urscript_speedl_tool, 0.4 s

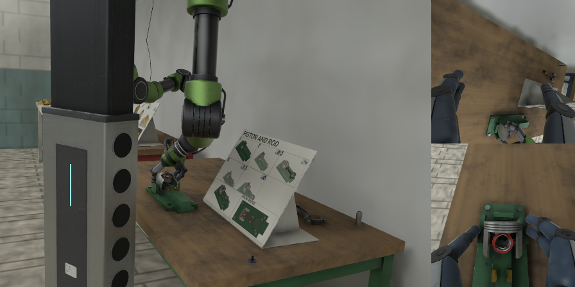R -162 380 1419, -27 78 56, 83 -10 54, 78, tips 0 -48 145, 12 47 147, -12 47 147. L -4 188 1711, 48 87 -14, 55 -42 -73, 126, tips 0 75 145, 12 -74 147, -12 -74 147. Base. Camera 451, 1 17 99, 100 -6 0

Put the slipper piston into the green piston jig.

speedl(in_tool([0.013, 0.002, -0.016, 0.00, 0.00, 0.00]), a=5) # right
rq_move(97) # right
set_thumb([0.000, 0.006, -0.001]) # right
set_index([0.000, 0.000, 0.000]) # right
set_middle([0.000, 0.000, 0.000]) # right
speedl(in_tool([0.000, 0.000, 0.000, 0.00, 0.00, 0.00]), a=5) # left
rq_move(0) # left
set_thumb([0.000, 0.000, 0.000]) # left
set_index([0.000, 0.000, 0.000]) # left
set_middle([0.000, 0.000, 0.000]) # left
set_base([0.000, 0.000, 0.000])
